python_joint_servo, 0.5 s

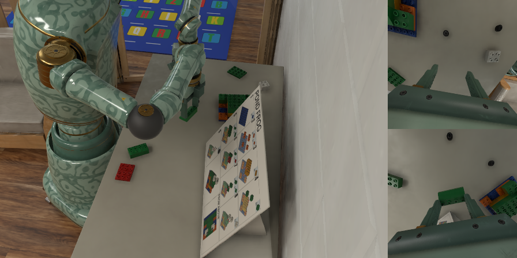R joints 96 31 -87 113 -134 113 70, 458 -97 834, -1 0 -100, 42 91 -1, 56. L joints 99 36 -95 124 113 -103 37, 419 117 813, 0 -1 -100, -99 -11 0, 67. Torso joints 200. Base. Camera 633 -1115 1790, -11 69 -71, 99 16 0
right.servo_j([1.679, 0.542, -1.511, 1.978, -2.331, 1.967, 1.217])
right.gripper.move(0.056)
left.servo_j([1.734, 0.636, -1.662, 2.163, 1.978, -1.794, 0.641])
left.gripper.move(0.067)
torso.move(0.200)
base.move(0.000, 0.000, 0.000)

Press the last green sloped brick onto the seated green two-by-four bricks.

right.servo_j([1.704, 0.225, -1.446, 1.448, -2.392, 2.038, 1.557])
right.gripper.move(0.046)
left.servo_j([1.733, 0.637, -1.661, 2.163, 1.977, -1.793, 0.640])
